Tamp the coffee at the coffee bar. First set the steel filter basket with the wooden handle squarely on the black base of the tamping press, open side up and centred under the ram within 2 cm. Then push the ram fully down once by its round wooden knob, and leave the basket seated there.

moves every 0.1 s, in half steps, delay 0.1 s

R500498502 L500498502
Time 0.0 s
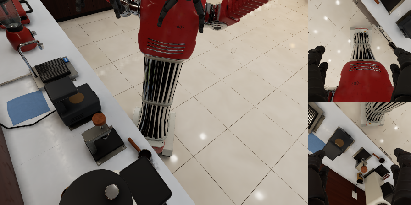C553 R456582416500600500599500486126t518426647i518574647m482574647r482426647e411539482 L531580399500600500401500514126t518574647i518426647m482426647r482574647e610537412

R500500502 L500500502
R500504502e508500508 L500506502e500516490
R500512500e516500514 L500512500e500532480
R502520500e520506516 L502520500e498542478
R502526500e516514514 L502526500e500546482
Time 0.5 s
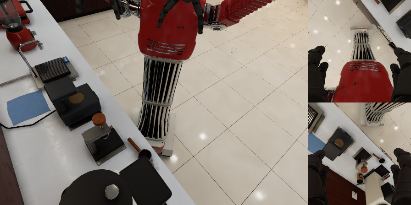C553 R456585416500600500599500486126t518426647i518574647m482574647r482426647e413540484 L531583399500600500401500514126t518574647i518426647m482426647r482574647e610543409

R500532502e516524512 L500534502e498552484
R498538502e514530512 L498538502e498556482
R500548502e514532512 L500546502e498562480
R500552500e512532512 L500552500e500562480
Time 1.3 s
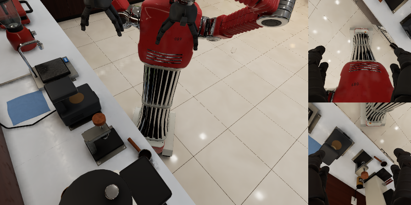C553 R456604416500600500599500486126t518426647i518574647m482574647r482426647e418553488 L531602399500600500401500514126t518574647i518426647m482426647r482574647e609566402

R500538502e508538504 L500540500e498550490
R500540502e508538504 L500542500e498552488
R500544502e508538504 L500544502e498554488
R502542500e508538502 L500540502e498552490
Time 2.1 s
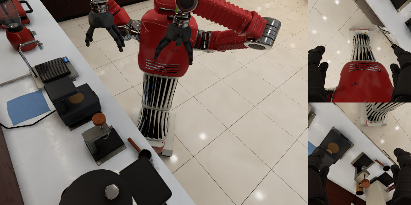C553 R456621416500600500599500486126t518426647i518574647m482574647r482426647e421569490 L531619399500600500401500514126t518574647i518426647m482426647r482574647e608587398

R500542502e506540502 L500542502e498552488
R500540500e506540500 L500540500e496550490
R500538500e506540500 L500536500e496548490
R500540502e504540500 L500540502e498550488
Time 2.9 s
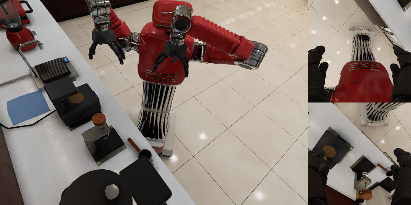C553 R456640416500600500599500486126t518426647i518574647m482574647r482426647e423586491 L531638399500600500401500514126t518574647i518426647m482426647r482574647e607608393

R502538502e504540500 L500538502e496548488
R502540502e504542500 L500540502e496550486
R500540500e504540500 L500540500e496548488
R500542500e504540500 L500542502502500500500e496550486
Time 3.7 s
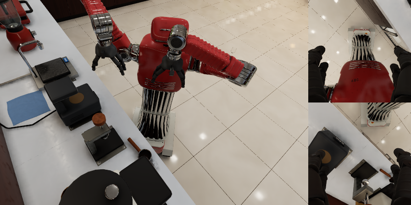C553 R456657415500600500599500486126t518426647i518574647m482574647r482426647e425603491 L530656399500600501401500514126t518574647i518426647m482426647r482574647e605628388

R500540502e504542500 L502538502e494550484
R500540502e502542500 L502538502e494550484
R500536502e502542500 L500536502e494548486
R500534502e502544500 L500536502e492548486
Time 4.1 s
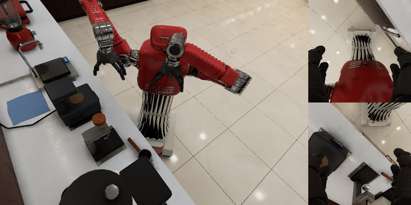C553 R456666415500600500599500486126t518426647i518574647m482574647r482426647e425612492 L531664399500600501401500514126t518574647i518426647m482426647r482574647e604638385

R500532504e502546500 L500532502e490548486
R500524502e502540500 L500524502498500500500e490542486
R500516504e502528500 L500518504e490532488
R502508504e500514500 L500510504e492520490
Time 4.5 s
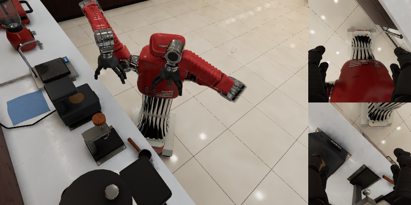C553 R456671416500600500599500486126t518426647i518574647m482574647r482426647e426620492 L531670399500600500401500514126t518574647i518426647m482426647r482574647e602647382

Re500506500 Le494512494
R500500502 L500500502
hold
hold
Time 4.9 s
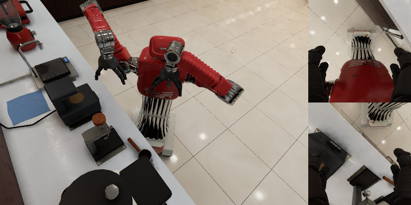C553 R456672416500600500599500486126t518426647i518574647m482574647r482426647e426621492 L531670399500600500401500514126t518574647i518426647m482426647r482574647e601648381

hold
L496508484496494498500t500498500i500502500m500502500r500498500e506492506
L489516464490486496500t500495500i500505500m500505500r500495500e508478516
L481526444482478492500t500492500i500508500m500508500r500492500e504460528
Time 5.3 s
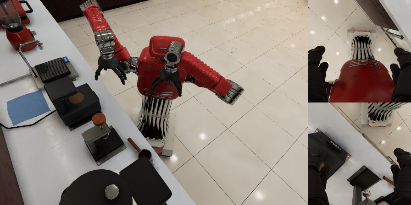C553 R456672416500600500599500486126t518426647i518574647m482574647r482426647e426621492 L530672397501600498401501511126t518573647i518427647m482427647r482573647e602646383

L475536428474474488500t500490500i500510500m500510500r500490500e495446538
L468544413468470489500t500490500i500511500m500511500r500489500e477442542
L466548403464468489500t500492500i500505500m500505500r500495500e458464525
L462550397460468489500t500494500i500504500m500504500r500496500e442486507
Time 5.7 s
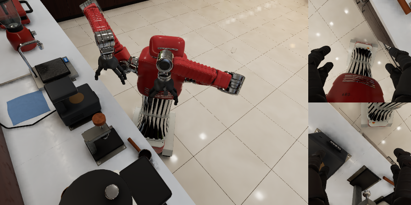C553 R456672416500600500599500486126t518426647i518574647m482574647r482426647e426621492 L524681378513597478401510487103t518559647i518440647m482440647r482560647e598637389

L458552397458472491500t500502501i500504501m500504501r500496501e432500495
L456552399456476493500t500494502i500521501m500521501r500479501e428508493
L456552403456480493500t500503500i500501500m500501500r500499500e426512493
L456552405454484493500t500498499i500498499m500498499r500502499
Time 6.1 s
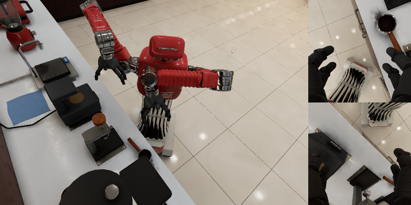C553 R456672416500600500599500486126t518426647i518574647m482574647r482426647e426621492 L517690358523587457406510468090t518556648i518451648m482451648r482549648e583638388

L454554403452486495500
L457550415456492495500i500496499m500496499
L465544431462496495500
L473534454472500494500
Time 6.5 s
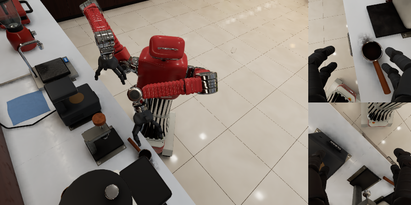C553 R456672416500600500599500486126t518426647i518574647m482574647r482426647e426621492 L508701339532569436409503458096t518556647i518444647m482444647r482556647e568643387

L484526474480502496500
L492512488
L496504498
hold
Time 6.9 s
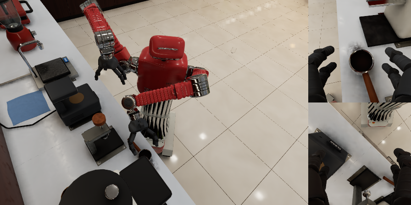C553 R456672416500600500599500486126t518426647i518574647m482574647r482426647e426621492 L505705333533561428409500458097t518556647i518444647m482444647r482556647e564646387

hold
hold
hold
hold
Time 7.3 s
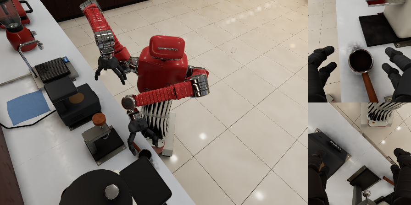C553 R456672416500600500599500486126t518426647i518574647m482574647r482426647e426621492 L505705333533561428409500458097t518556647i518444647m482444647r482556647e564646387

L502496502
hold
hold
hold
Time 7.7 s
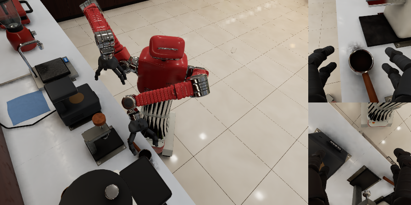C553 R456672416500600500599500486126t518426647i518574647m482574647r482426647e426621492 L505705333533561428409500458097t518556647i518444647m482444647r482556647e564646387

L498508496498500498500t500495500i500503500m500503500r500497500
L498524488t500494500i500505500m500505500r500496500
L502546484r500495500
L506560482i500504500m500504500r500496500
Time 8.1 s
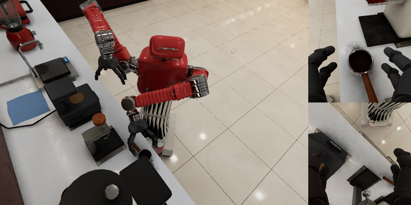C553 R456672416500600500599500486126t518426647i518574647m482574647r482426647e426621492 L505710331534560427409500458088t518551647i518447647m482447647r482553647e562648385

L506564486500500500500
L504554492t500503500i500501500m500501500r500499500
L502538498t500496500i500511500m500511500r500489500
L502526500t500501500i500501500m500501500r500499500
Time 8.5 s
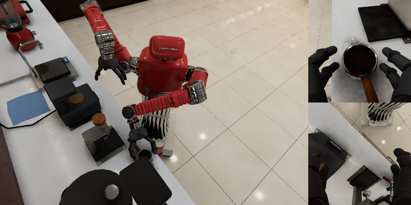C553 R456672416500600500599500486126t518426647i518574647m482574647r482426647e426621492 L506721329534560427409501458086t518552647i518449647m482449647r482550647e561655382

Lt500498500i500503500m500503500r500497500
Li500495500m500495500r500504500
L502506500i500497500m500494500r500505500
hold
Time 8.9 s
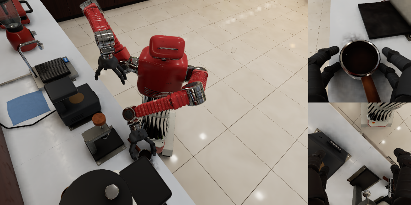C553 R456672416500600500599500486126t518426647i518574647m482574647r482426647e426621492 L506723328534559427409500458083t518550647i518451647m482454647r482547647e561655382

L502504500t500498500i500502500m500501500r500499500
L500502500t500494500i500505500m500505500r500495500
L500498500
Li500505500
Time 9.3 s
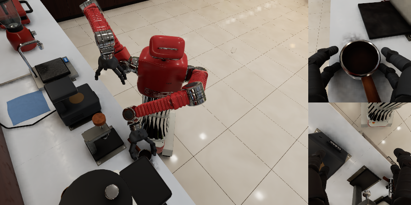C553 R456672416500600500599500486126t518426647i518574647m482574647r482426647e426621492 L506723328534560427409500458077t518546647i518453647m482455646r482546646e561655382

Lt500497500i500505500m500505500r500495500
Li500505500m500505500r500495500
Lt500496500i500505500m500505500r500495500
Lt500496500i500505500m500505500r500495500
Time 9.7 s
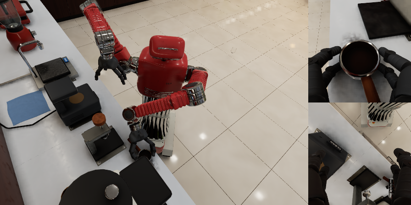C553 R456672416500600500599500486126t518426647i518574647m482574647r482426647e426621492 L506723328534560427409500458068t518542647i518459647m482459647r482543646e561655382

Lt500495500i500501500m500501500r500495500
Lt500500499m500499500r500495500
Lr500495500
Lt500501500r500495500
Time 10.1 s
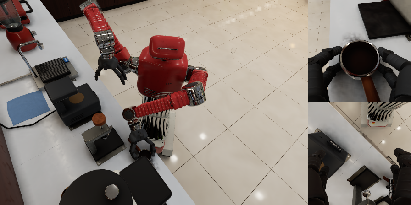C553 R456672416500600500599500486126t518426647i518574647m482574647r482426647e426621492 L506723328534560427409500458066t518541646i518459647m482459647r482541646e561655382

Lt500493499i500509499m500510499r500491499
Lt500480497i500527495m500527495r500474495
Lt500470492i500542487m500542487r500459487
Lt500468491i500544484m500544484r500456484
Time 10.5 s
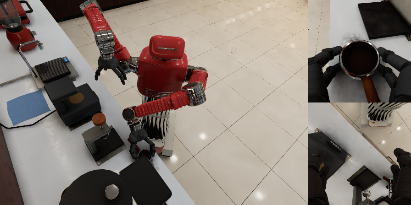C553 R456672416500600500599500486126t518426647i518574647m482574647r482426647e426621492 L506723328534560427409500458060t519538646i518462647m482461646r482539646e561655382

Lm500544485r500456485
Li500542485m500543485
hold
hold
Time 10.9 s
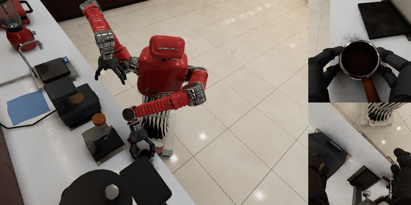C553 R456672416500600500599500486126t518426647i518574647m482574647r482426647e426621492 L506723328534560427409500458059t519538646i518463646m482462646r482538646e561655382

L494488504498502500500
L488478504498506500500
L478474504498518500500
L472476506498528500500t500474492r500456484e512476510
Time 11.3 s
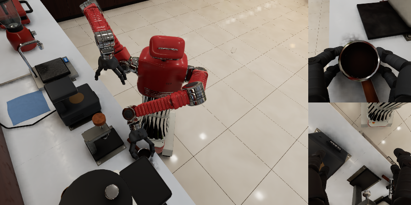C553 R456672416500600500599500486126t518426647i518574647m482574647r482426647e426621492 L505721329531560426408500461053t519535645i518465646m482461646r482538646e562653382

L468478509500536500500
L466478511500538500500
L464482513500540500500
L464486515500540500500t499478494i500537486m500544485r500457485
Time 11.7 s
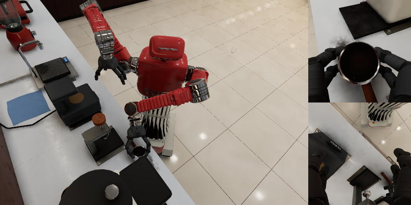C553 R456672416500600500599500486126t518426647i518574647m482574647r482426647e426621492 L496717330509560420401500490049t520532645i518467646m482461646r482538646e566649383

L466488517500540500500
L466490519500540500500
L466490521500540500500i500536487m500545484r500458485
L466490521500540502500
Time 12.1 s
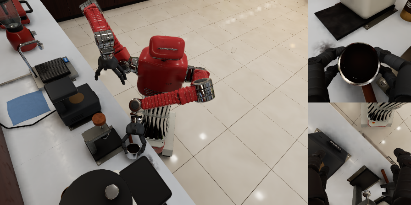C553 R456672416500600500599500486126t518426647i518574647m482574647r482426647e426621492 L488716334486560421402501519047t519531645i518468645m482461646r482538646e572648382

L468490521500538502500
L470492523502538500500
L468492525500540500500e526500496
L468492527500540500500
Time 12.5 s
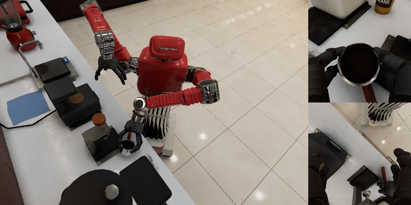C553 R456672416500600500599500486126t518426647i518574647m482574647r482426647e426621492 L481715338464560428411500545046t519530645i518468645m482461646r482538646e578649381

L470490527500540500500
L472492526502538500500
L472492526500540500500
L474492528500540500500e520506496
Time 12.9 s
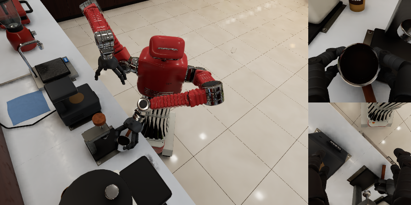C553 R456672416500600500599500486126t518426647i518574647m482574647r482426647e426621492 L475715343448560440425500566045t519530645i518469645m482461646r482538646e583650379

L476492528500540500500e518502498
L476494528502538500500e514502498
L480496524502536500500e510500500
L484498522500532500500t499481495i501534488m501545483r501457485e506496502
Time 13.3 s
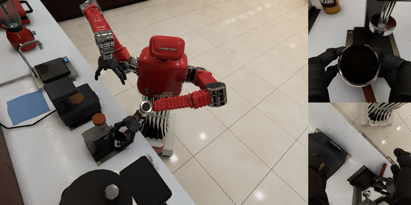C553 R456672416500600500599500486126t518426647i518574647m482574647r482426647e426621492 L469714349433560457446500584045t519530645i518469645m482461646r482538646e586651379

L490496516500522502500e504496502
L494496512500514502500
L498498506
L500498502500502500500
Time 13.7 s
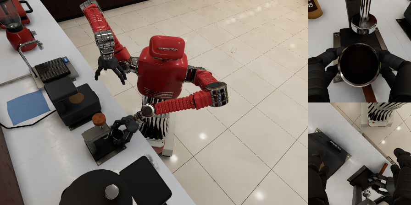C553 R456672416500600500599500486126t518426647i518574647m482574647r482426647e426621492 L467714352427560467459500591045t519530645i518469646m482461646r482538646e586650379

hold
hold
L492496498502500494500i501534488m501545484r501457485
L480496494504500490500i501534488m501545484r501457485
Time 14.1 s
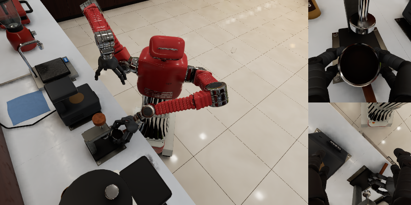C553 R456672416500600500599500486126t518426647i518574647m482574647r482426647e426621492 L466715352427560468459500591045t519530645i518469646m482461646r482538646e585649380

L468494493502500492500i501534488m501545484r501457485e452484515
L464494491502500494500i501533488m501545483r501457485
L468496491i501533488m501545483r501457485
L472498492i501533488m501545483r501457485
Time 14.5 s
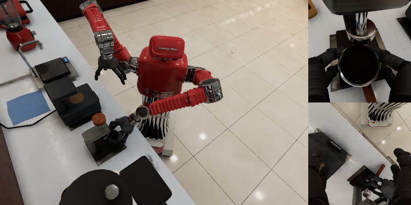C553 R456672416500600500599500486126t518426647i518574647m482574647r482426647e426621492 L459715349431565469459500591045t519530645i518469645m482462646r482538646e576648382

L480498494i501533488m501545483r501457485
L488498498i502533488m501545484r501457485
L494498500i502533488m501545484r502457485
L498500502i502533488m502545484r502457485
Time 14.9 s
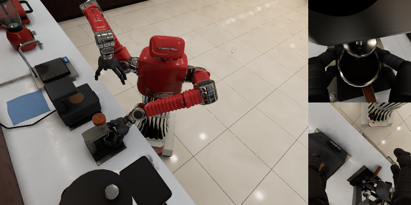C553 R456672416500600500599500486126t518426647i518574647m482574647r482426647e426621492 L456715348431565469459500591045t519530645i518469645m482462646r482538646e573650381

Li502533488m502545483r502457485
Li502533488m502545484r502457485
Lt499485496i501526492m501535490r501466491
L498500500t500495499i500509498m500513498r500488498
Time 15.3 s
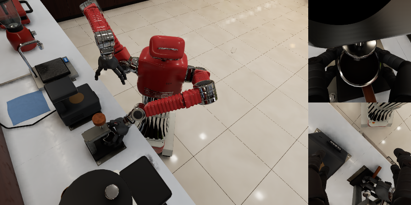C553 R456672416500600500599500486126t518426647i518574647m482574647r482426647e426621492 L456716348431565469459501591045t519530645i518469646m482462646r482538646e573650381

L496502500t500501500i500500501m500500501r500500501
L496504500500500504500i500499500m500499500r500501500
L496506500498500506500
L498506498496500506500t500500499i500500499m500500499
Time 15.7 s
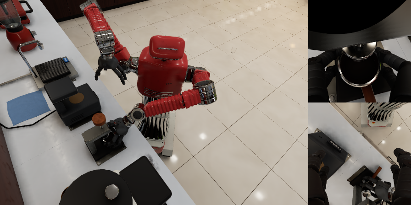C553 R456672416500600500599500486126t518426647i518574647m482574647r482426647e426621492 L455716348430564469459500591049t519533645i518467646m482459647r482541646e572650381

L498504498496500506500t500502500i500498500m500499500r500502500e496498502
L498504498498500506500i500497500m500498500e498504498
L498502500t500501500e502506496
L500500500500500504500i500499500e502506496
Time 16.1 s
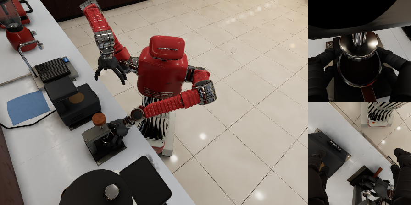C553 R456672416500600500599500486126t518426647i518574647m482574647r482426647e426621492 L454718348428561468459500591055t520536645i518464646m482457646r482543646e572651381

Lr500499500
L502496502m500501500
Lt499499500r500498500
Lt499498500i500501500r500497500
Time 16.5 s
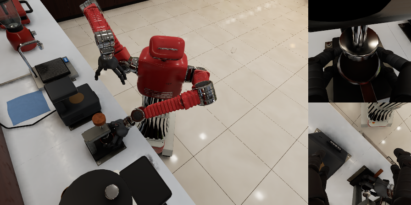C553 R456672416500600500599500486126t518426647i518574647m482574647r482426647e426621492 L454718348427560468459500591056t519536645i518464646m482457646r482542646e572651381

hold
Lt500504500i500495500m500497500r500501500
L500494502t500510500i500489500m500493500r500506500
Lt499516500i500485500m500489500r500510500
